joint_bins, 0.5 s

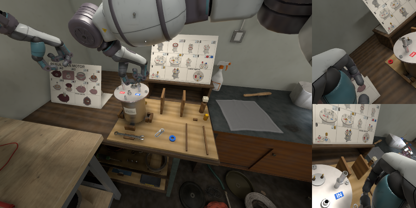R joints 144 -1 -103 91 -89 105 -42, 661 188 313, 1 0 -100, 62 -79 0, 0, tips 24 43 132, 28 71 135, 9 56 78. L joints 150 87 -100 110 91 -74 12, 629 510 372, 0 1 -100, -98 20 0, 11, tips 24 -36 133, 26 -80 135, 9 -54 93. Torso joints 416. Base. Head 11 40. Camera 226 16 578, 76 14 -64, 19 -98 0

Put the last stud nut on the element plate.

109 107 131 109 124 137 148 0 128 128 128 128 128 128 128 128 128 128 128 128 129 128 128 128 23 128 128 128 128 128 128 128 128 128 128 128 128 128 128 128
